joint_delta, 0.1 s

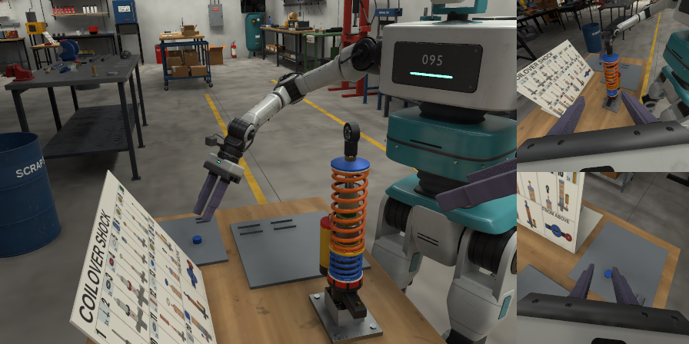R joints 15 68 -33 102 -132 49 32, 521 -421 829, 56 0 -83, 0 -100 -1, 42. L joints 56 73 -42 95 -49 81 -64, 450 256 1110, 8 -82 -57, -99 -10 0, 88. Torso joints 401. Base. Camera 984 513 1357, -54 -76 -37, -81 59 -4

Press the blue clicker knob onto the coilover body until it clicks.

R492472499446465476518500 B500500500
